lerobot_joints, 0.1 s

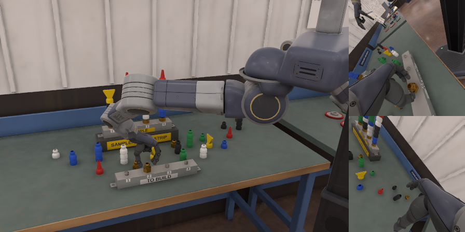R joints 94 60 -63 111 65 -86 2, 408 -418 1106, 0 0 -100, 100 0 0, 96, tips 15 -12 123, 24 105 124, 6 106 125, -10 40 66, -21 39 60. L joints 31 86 -126 52 -28 68 67, 519 184 928, 0 -1 -100, 34 94 -1, 38, tips 16 -19 124, 24 -72 125, 6 -72 125, -10 -41 61, -21 -40 55. Torso joints 684. Base. Camera -221 866 1555, 61 -68 -40, -74 -67 2
{"right_j1.pos": 93.8, "right_j2.pos": 59.6, "right_j3.pos": -63.3, "right_j4.pos": 111.0, "right_j5.pos": 65.1, "right_j6.pos": -86.0, "right_j7.pos": 2.4, "right_grip.pos": 100, "right_thumb_x.pos": 15.1, "right_thumb_y.pos": -12.3, "right_thumb_z.pos": 123.0, "right_index_x.pos": 23.9, "right_index_y.pos": 105.4, "right_index_z.pos": 124.4, "right_middle_x.pos": 5.9, "right_middle_y.pos": 106.3, "right_middle_z.pos": 125.3, "right_ring_x.pos": -9.9, "right_ring_y.pos": 40.1, "right_ring_z.pos": 66.1, "right_little_x.pos": -21.2, "right_little_y.pos": 38.8, "right_little_z.pos": 59.8, "left_j1.pos": 31.1, "left_j2.pos": 85.6, "left_j3.pos": -125.9, "left_j4.pos": 51.6, "left_j5.pos": -28.3, "left_j6.pos": 68.1, "left_j7.pos": 67.5, "left_grip.pos": 40, "left_thumb_x.pos": 16.5, "left_thumb_y.pos": -19.1, "left_thumb_z.pos": 123.9, "left_index_x.pos": 23.7, "left_index_y.pos": -72.1, "left_index_z.pos": 125.0, "left_middle_x.pos": 5.5, "left_middle_y.pos": -72.3, "left_middle_z.pos": 124.6, "left_ring_x.pos": -9.7, "left_ring_y.pos": -41.0, "left_ring_z.pos": 60.5, "left_little_x.pos": -21.4, "left_little_y.pos": -39.9, "left_little_z.pos": 54.6, "t1.pos": 684.3, "forward.pos": 0.0, "left.pos": 0.0, "turn_left.pos": 0.0}

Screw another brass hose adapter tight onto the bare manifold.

{"right_j1.pos": 93.9, "right_j2.pos": 59.6, "right_j3.pos": -63.2, "right_j4.pos": 111.0, "right_j5.pos": 65.1, "right_j6.pos": -86.0, "right_j7.pos": 2.3, "right_grip.pos": 100, "right_thumb_x.pos": 14.9, "right_thumb_y.pos": -12.0, "right_thumb_z.pos": 123.1, "right_index_x.pos": 23.5, "right_index_y.pos": 105.5, "right_index_z.pos": 124.3, "right_middle_x.pos": 5.4, "right_middle_y.pos": 106.3, "right_middle_z.pos": 125.3, "right_ring_x.pos": -10.0, "right_ring_y.pos": 40.2, "right_ring_z.pos": 65.8, "right_little_x.pos": -21.2, "right_little_y.pos": 39.0, "right_little_z.pos": 59.8, "left_j1.pos": 39.4, "left_j2.pos": 90.4, "left_j3.pos": -127.2, "left_j4.pos": 66.9, "left_j5.pos": -25.5, "left_j6.pos": 48.5, "left_j7.pos": 85.6, "left_grip.pos": 39, "left_thumb_x.pos": 14.9, "left_thumb_y.pos": -19.6, "left_thumb_z.pos": 124.4, "left_index_x.pos": 23.7, "left_index_y.pos": -72.3, "left_index_z.pos": 124.9, "left_middle_x.pos": 6.4, "left_middle_y.pos": -73.0, "left_middle_z.pos": 125.6, "left_ring_x.pos": -9.7, "left_ring_y.pos": -39.9, "left_ring_z.pos": 65.4, "left_little_x.pos": -21.3, "left_little_y.pos": -39.7, "left_little_z.pos": 56.0, "t1.pos": 684.2, "forward.pos": 0.0, "left.pos": 0.1, "turn_left.pos": 0.0}
